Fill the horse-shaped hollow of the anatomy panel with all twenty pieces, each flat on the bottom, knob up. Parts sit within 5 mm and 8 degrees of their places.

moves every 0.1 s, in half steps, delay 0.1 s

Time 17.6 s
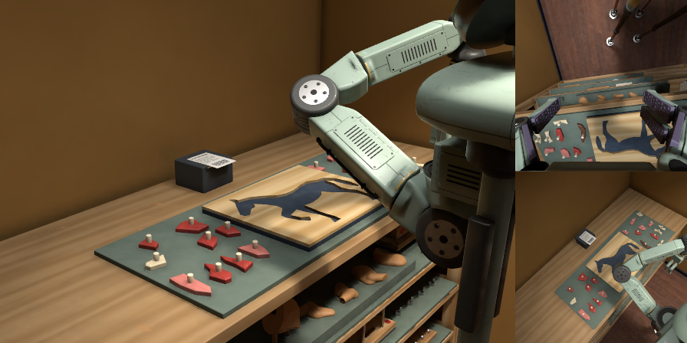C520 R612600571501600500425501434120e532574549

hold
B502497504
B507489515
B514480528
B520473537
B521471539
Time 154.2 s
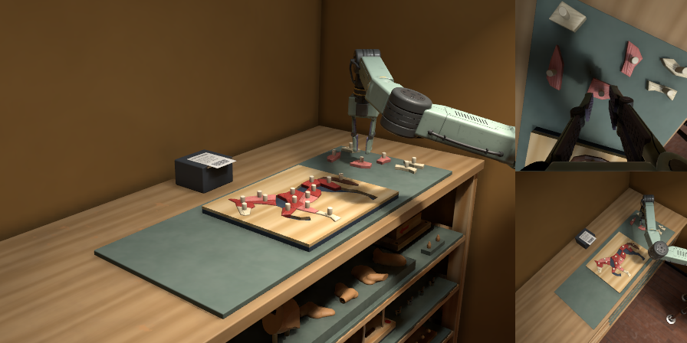C520 R579637678500600500594500467026e587589589

hold
hold
R500504500
R500510500
R498518499
R498522499
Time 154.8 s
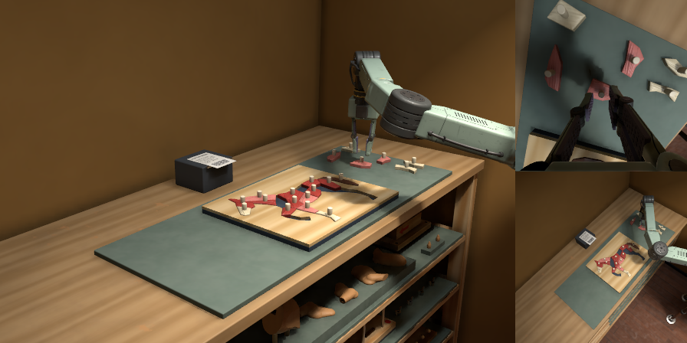C520 R579638678500600500594500467026e587589589

R500524500
R500520500
R500514500
R500508500500500500474
R500504500
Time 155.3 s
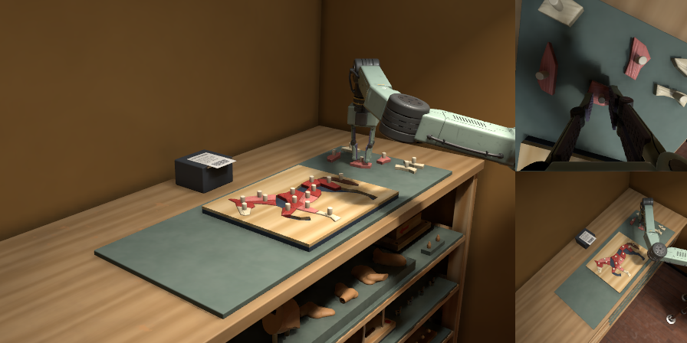C520 R579643678500600500594500467026e586592589

hold
hold
hold
hold
hold
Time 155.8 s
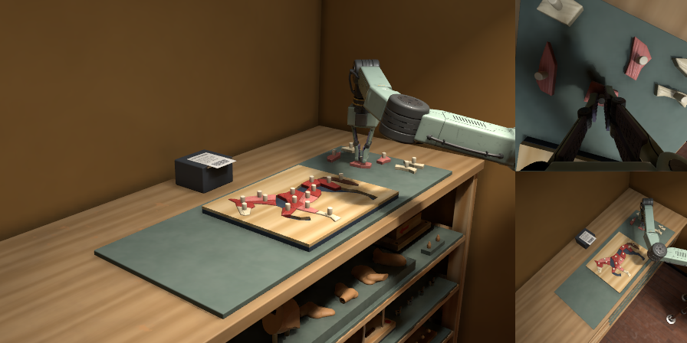C520 R579644678500600500594500466009e586592589

hold
R500496500
R500486500
R500472500
R500456500
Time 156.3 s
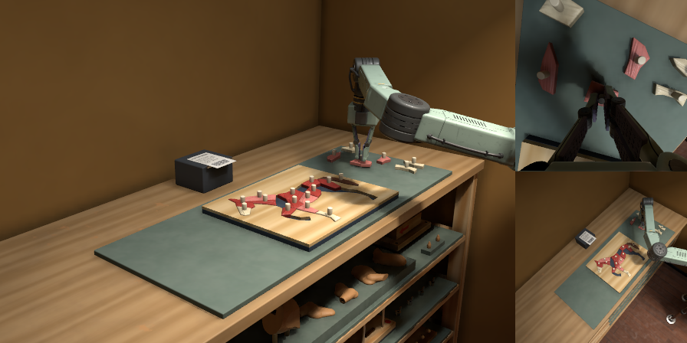C520 R579642678500600500594500466009e586591589

R497446497
R491450487
R484462472500502500500
R469480451
R459494431498504499500
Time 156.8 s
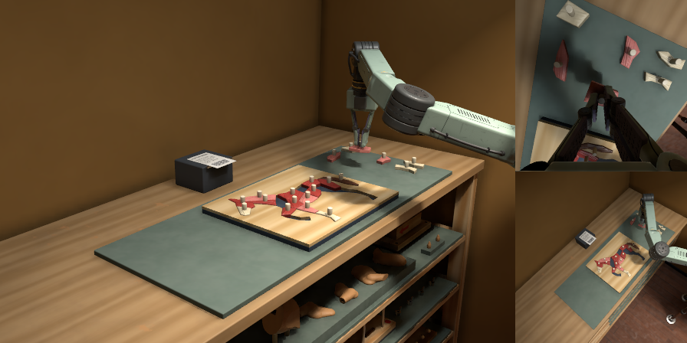C520 R577630674500600501594500466009e587586587

R448500411
R441502400500504500500
R436500395500504500500
R436500395498504499500
R434500394498504499500
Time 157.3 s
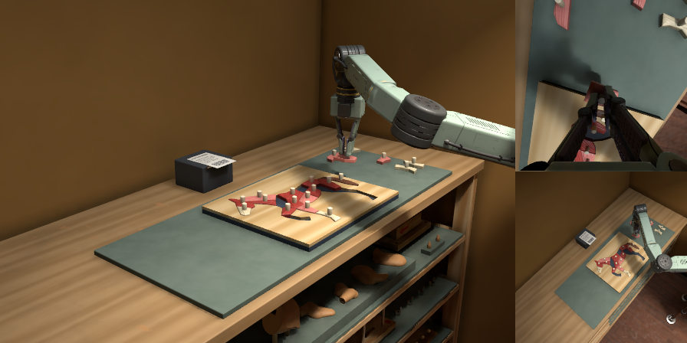C520 R562630649500600501593500463009e588588567

R437502397500506500500
R445502408
R455502423498502499500e519488458
R468504448498502499500e516480474
R480504469
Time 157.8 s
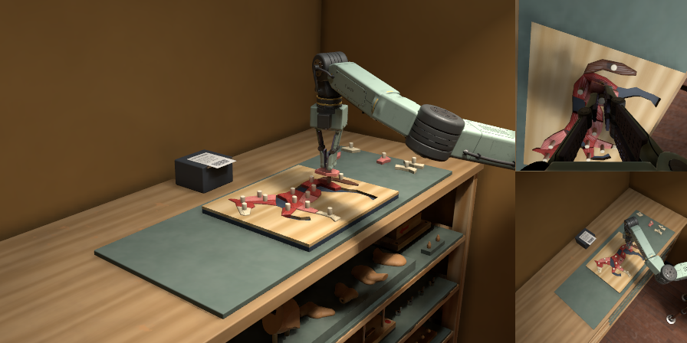C520 R547631625501600500591499459009e593589551

R490506484
R495508494
R501508498
R500506500
hold
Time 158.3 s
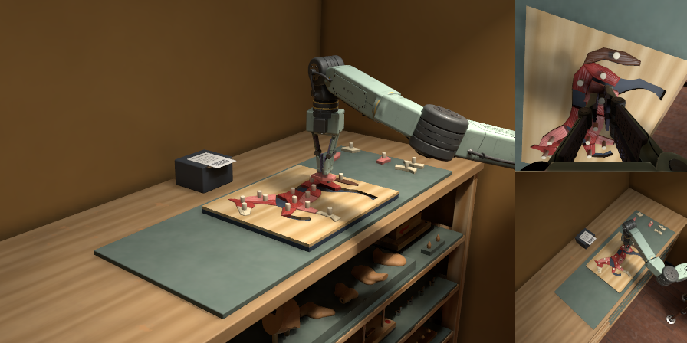C520 R546632622501600500591499459009e594588548

hold
hold
R500502500500504500500
R500506500500506500500
R500510500
R500514500500502500500
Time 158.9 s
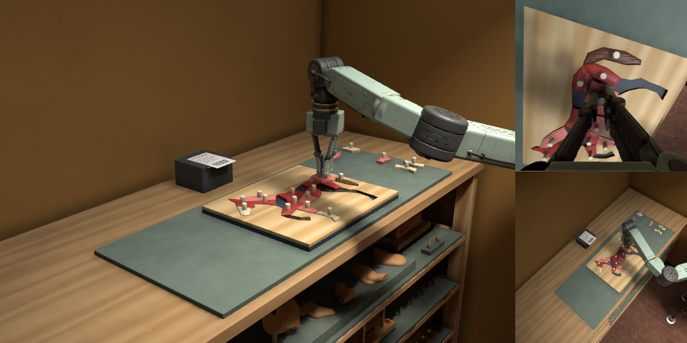C520 R545633622501600500590499457009e594589548

R500518500
R500522500
R500522500
R500520500
R500516500
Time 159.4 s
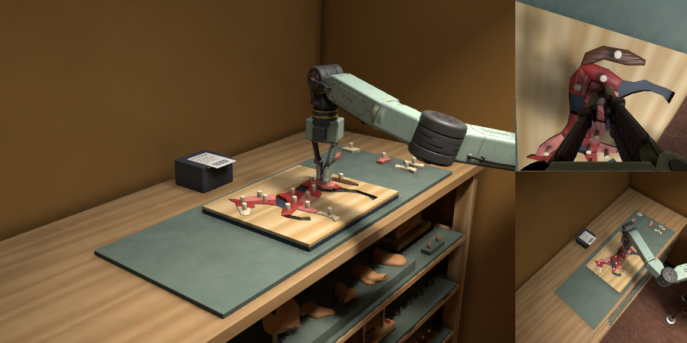C520 R545638622501600500590499456009e593591547

R500510500
R500506500
R500506500
hold
hold
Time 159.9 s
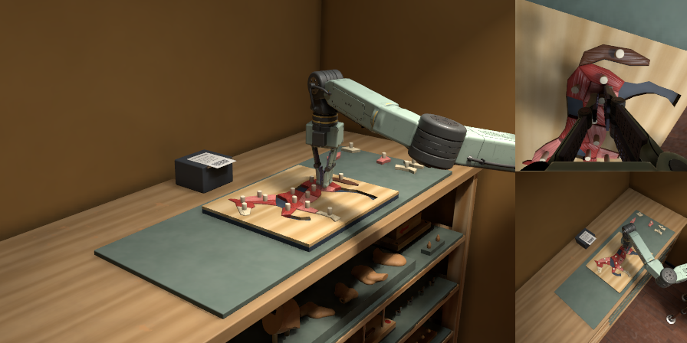C520 R545641622501600500590499456009e593593547

R500502500500500500512
hold
hold
hold
hold
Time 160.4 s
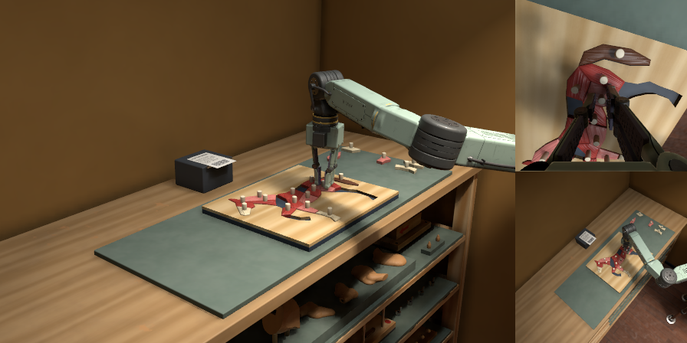C520 R545641622500600500590500456021e593593547

hold
R500496500
R500486500
R499474502
R499464502
R501462504500496500505
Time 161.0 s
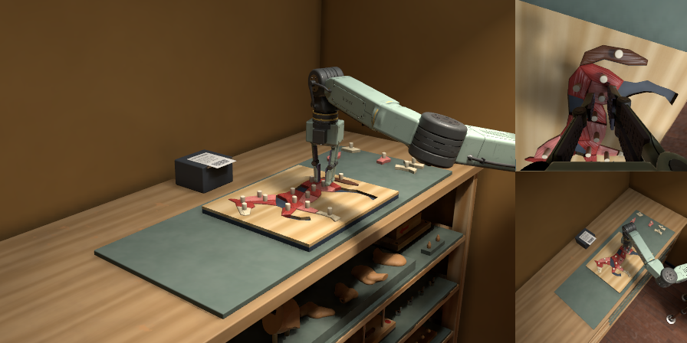C520 R545638622500600500590500456021e593591547

R504468514500490500500
R508480536500476500500
R513492559500460500500
R518498583500442500500
R523500603500428500500
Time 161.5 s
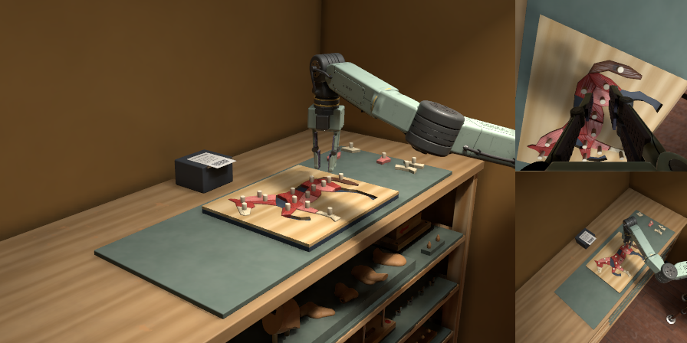C520 R547631629501600500596500472026e592587553

R526500621498418499500
R528500626499414502500
R529500624499414502500
R529498624499412502500
R527500623501414502500
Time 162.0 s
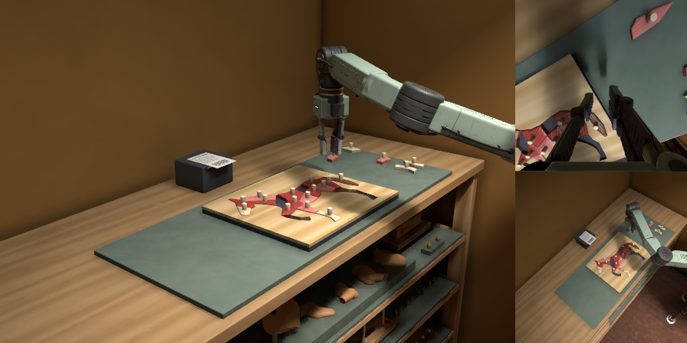C520 R554631660501600500590499544026e589582579

R526500619502418501500
R524502606502426501500
R520506590501438502500
R514512563501456502500
R507520538502472501500
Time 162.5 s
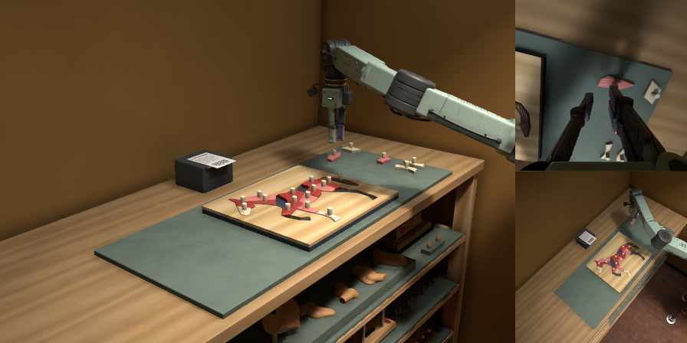C520 R560632689501600500541500591026e592581606

R503524518500486500500
R500520506
R501514502
R498506499502500501500
hold
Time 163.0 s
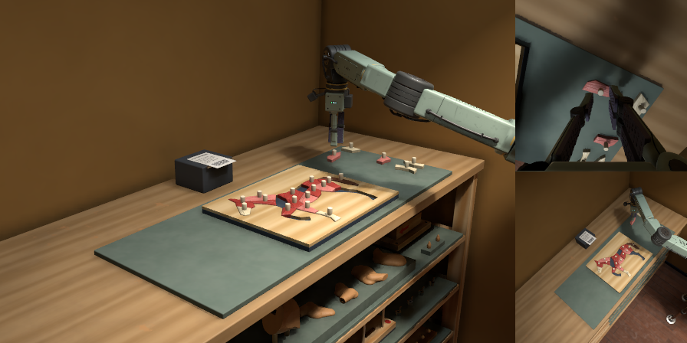C520 R562637695501600500528500596026e593584611

hold
hold
R501506498
R499512498
R498518499
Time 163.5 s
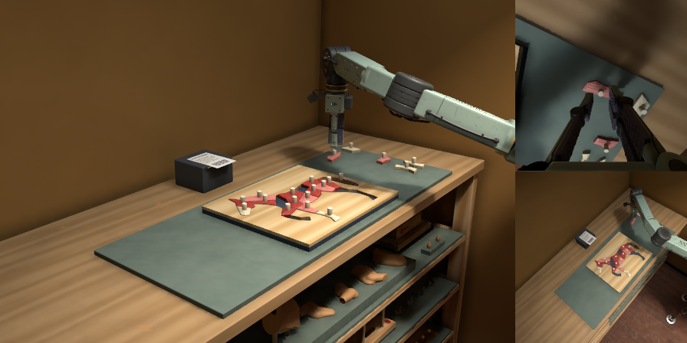C520 R561638695501600500528499596026e593584610

R498522499
R500524500
R500522500
R500514500
R500508500500500500474
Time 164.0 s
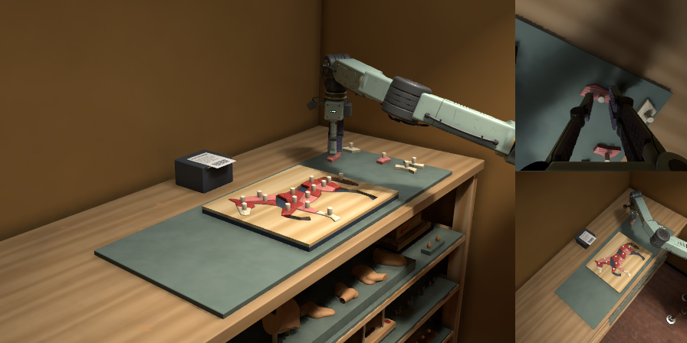C520 R561643695501600500528499596026e592586610

hold
hold
hold
hold
hold
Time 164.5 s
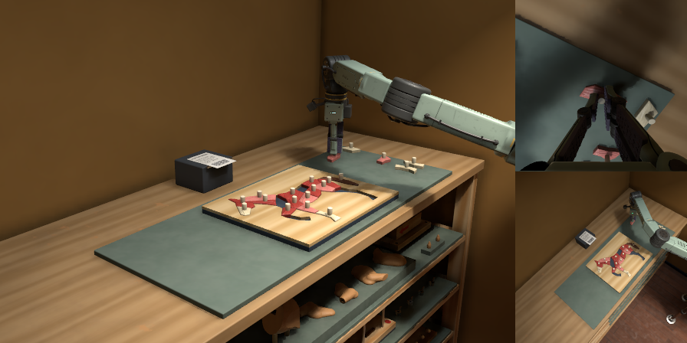C520 R561644695501600500528499596010e592586610

hold
hold
R498498499
R498486499
R500472500
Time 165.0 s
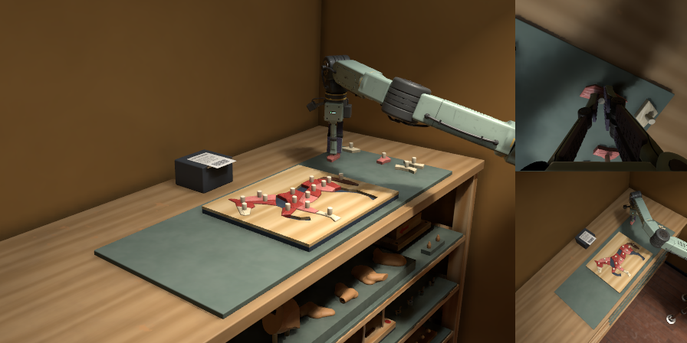C520 R561643695501600500528499596009e592586610

R501454498
R499446496
R493450483500496500500
R485464468500492500500
R474480442498486499500
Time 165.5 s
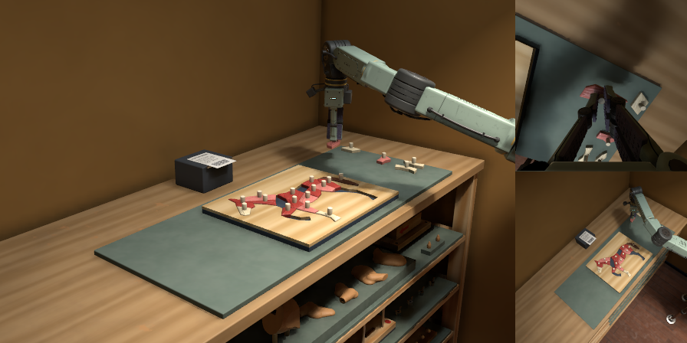C520 R560632692500600501526499597009e593582609

R463494415498480499500
R450500390500474500500
R442500375500470500500
R443500374501470498500
R441500367499470498500e495514400
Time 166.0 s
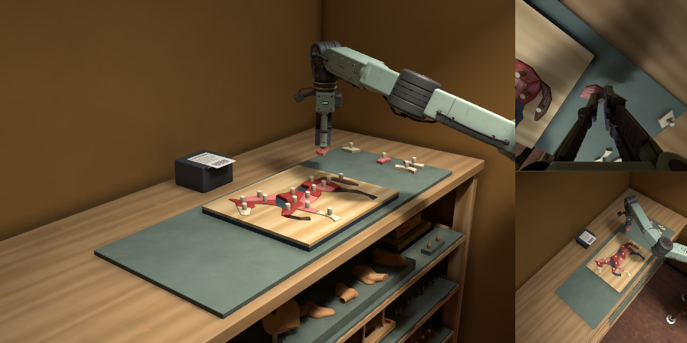C520 R548630666500600501505499600009e591578589

R441500367498470499500e497518409
R440502369498468499500
R440500369498468499500
R442502369498470499500
R440502369498470499500
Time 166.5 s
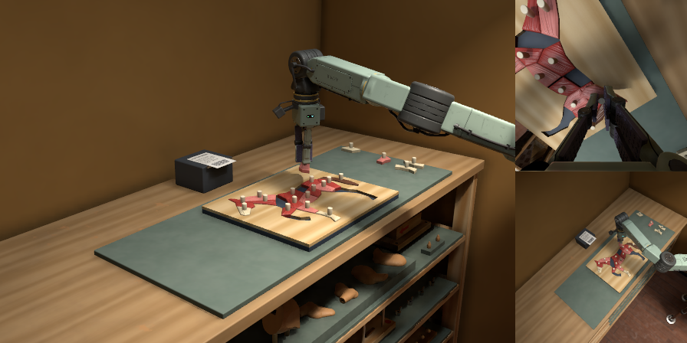C520 R533630631501600500476500597009e591580566

R444500376500470500500
R451500389499474502500
R458502405499478502500
R471504439498486499500
R481506461498490499500
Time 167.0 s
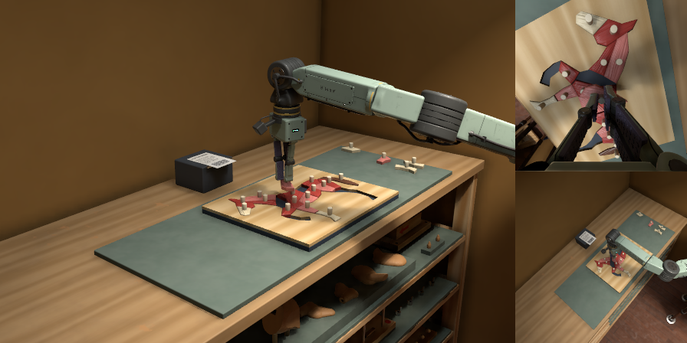C520 R520631602501600501454500589009e594581553

R491508483
R497508495
R500506500
R500504500
hold
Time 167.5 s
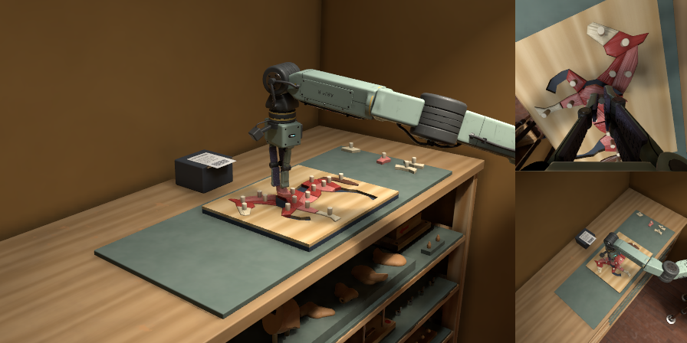C520 R518632598501600500452500588009e594583552

hold
hold
R500504500500502500500
R500506500500504500500
R500510500500506500500
R500514500
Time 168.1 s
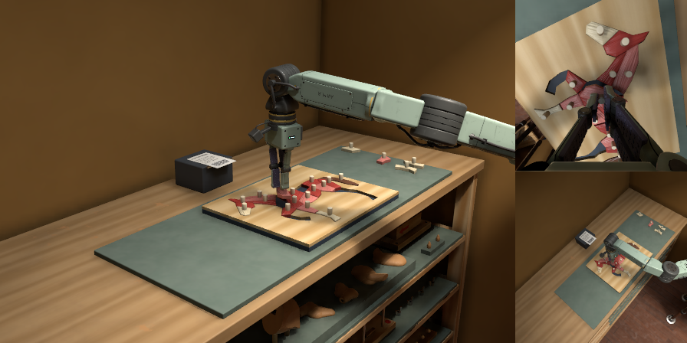C520 R518633598501600500454500589009e594583552

R500520500
R500524500
R500522500
R500518500
R501514498
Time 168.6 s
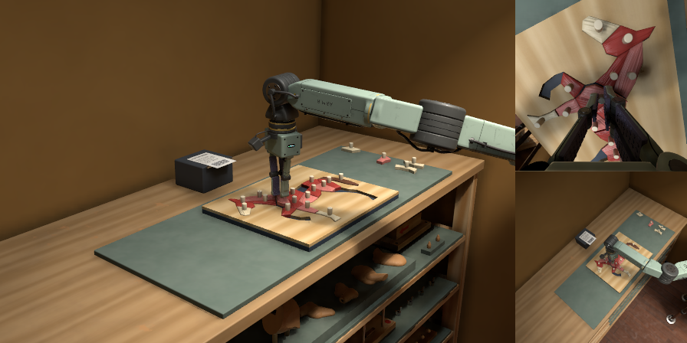C520 R518639598501600500455500589009e594585551

R501510498
R501510498
R500506500
hold
hold
R500504500500500500512
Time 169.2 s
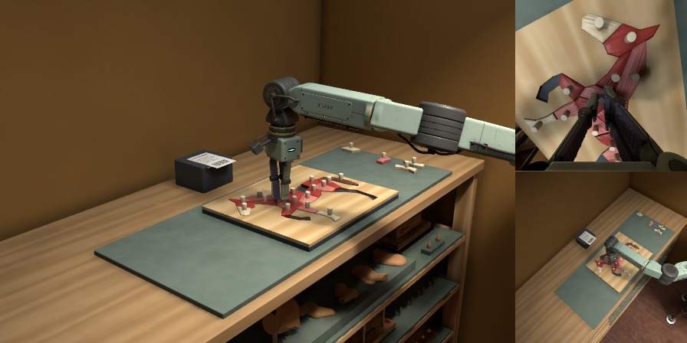C520 R518641598501600500455500589009e594586550

hold
hold
hold
R500494500
R500486500
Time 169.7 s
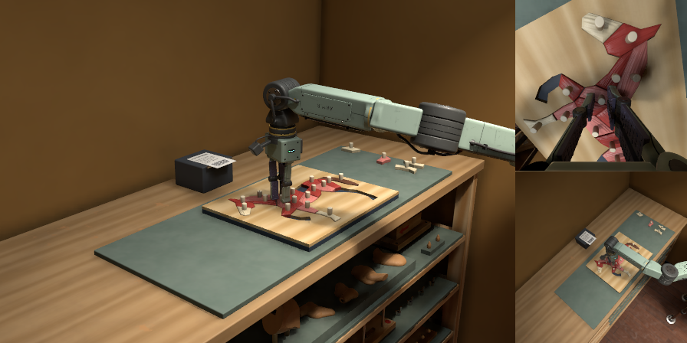C520 R518641598501600500455500589021e594586550

R500474500
R500464500
R505462504500504500505
R514468510500510500500
R529480521500524500500
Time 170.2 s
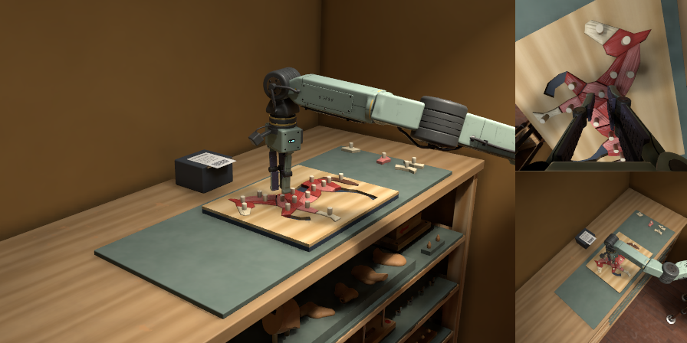C520 R518634598501600500455500590021e594583551

R548490536500540500500
R568498552500556500500
R585500564501572498500
R597500574501582498500
R602500577501586498500
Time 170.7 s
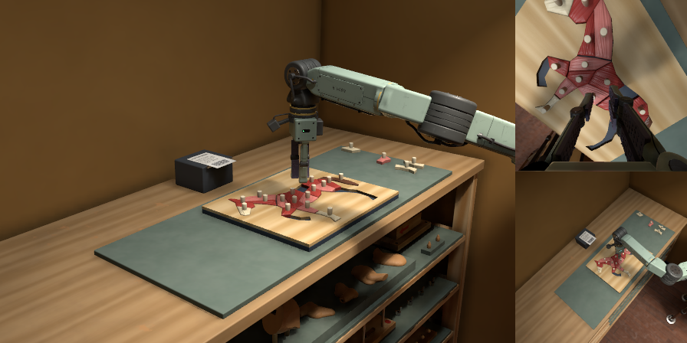C520 R533632609500600500495500600026e597580547

R604500578501586498500
R602500577501586498500
R603500580501588498500
R605500580501588496500
R604500578501586496500
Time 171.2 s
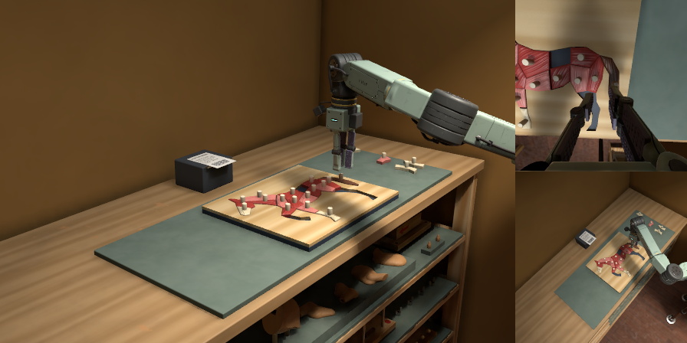C520 R560631630499600500568501573026e597580548

R603500580501588498500
R603500580501588498500
R603500580501588498500
R600500577501584498500
R597500574501582498500
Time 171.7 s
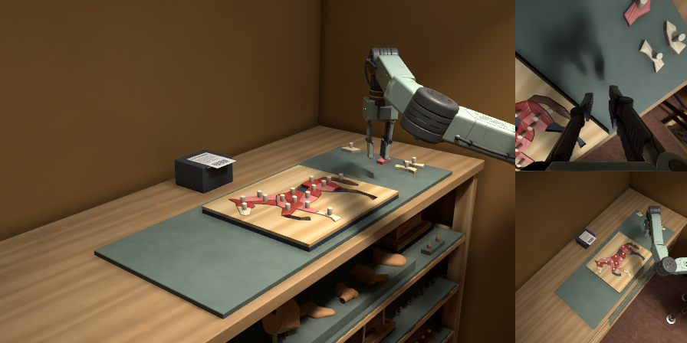C520 R587631651500600500600500501026e591583562

R588502567501574498500
R571504553501558498500
R553512539502544499500
R530520524502526499500
R513524512501512498500
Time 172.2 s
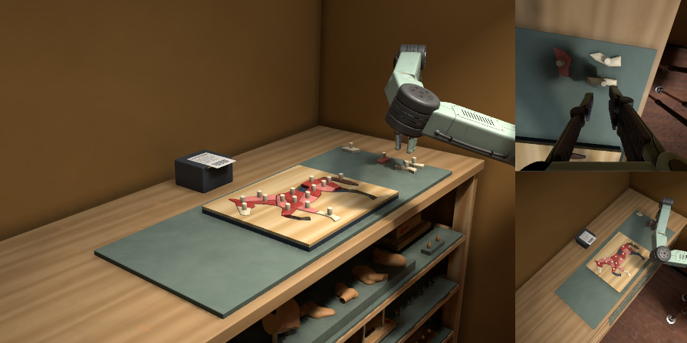C520 R608632667500600500582500443026e588585580

R505520504
R502512501
R500506500
hold
hold
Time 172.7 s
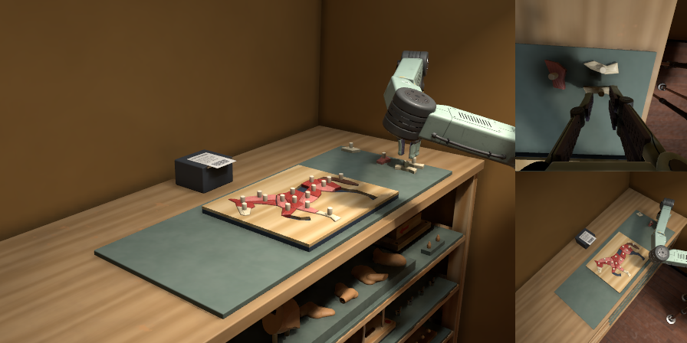C520 R610637668501600500579499439026e587588582

hold
R498504499
R498512499
R500520500
R500524500
R500522500
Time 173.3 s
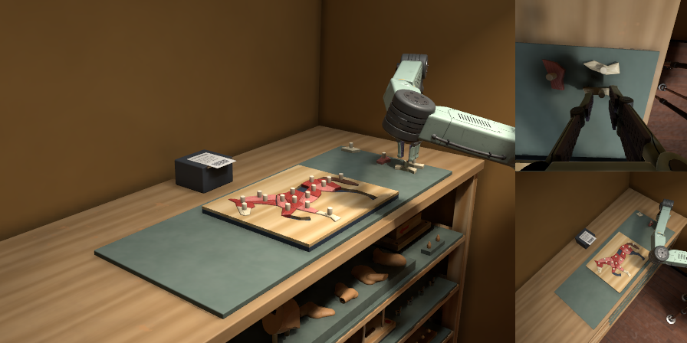C520 R610639668501600500579499439026e587589582

R500520500
R500514500
R500508500500500500474
hold
hold
